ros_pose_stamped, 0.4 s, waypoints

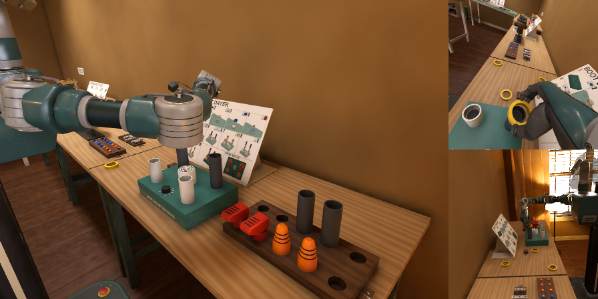R 474 -99 196, -29 7 -95, 25 97 0, 51, tips 15 12 125, 24 78 125, 6 79 125, -10 43 55, -22 42 51. Base. Camera 1 -892 498, 60 71 -37, 75 -66 -5
pose: {position: {x: 0.4736, y: -0.0995, z: 0.1961}, orientation: {x: -0.125, y: -0.981, z: -0.018, w: 0.150}}
gripper: {position: 0.0514}
thumb: {thumb_x: 0.0147, thumb_y: 0.0120, thumb_z: 0.1245}
index: {index_x: 0.0237, index_y: 0.0782, index_z: 0.1254}
middle: {middle_x: 0.0062, middle_y: 0.0787, middle_z: 0.1254}
ring: {ring_x: -0.0100, ring_y: 0.0430, ring_z: 0.0555}
little: {little_x: -0.0219, little_y: 0.0417, little_z: 0.0507}
base: {forward: 0.0000, left: 0.0000, turn_left: 0.000}

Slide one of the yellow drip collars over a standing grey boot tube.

pose: {position: {x: 0.4720, y: -0.0976, z: 0.1885}, orientation: {x: -0.125, y: -0.983, z: -0.017, w: 0.132}}
gripper: {position: 0.0366}
thumb: {thumb_x: 0.0152, thumb_y: 0.0311, thumb_z: 0.1224}
index: {index_x: 0.0227, index_y: 0.0692, index_z: 0.1243}
middle: {middle_x: 0.0064, middle_y: 0.0685, middle_z: 0.1234}
ring: {ring_x: -0.0102, ring_y: 0.0433, ring_z: 0.0553}
little: {little_x: -0.0214, little_y: 0.0416, little_z: 0.0506}
base: {forward: 0.0001, left: 0.0001, turn_left: 0.000}
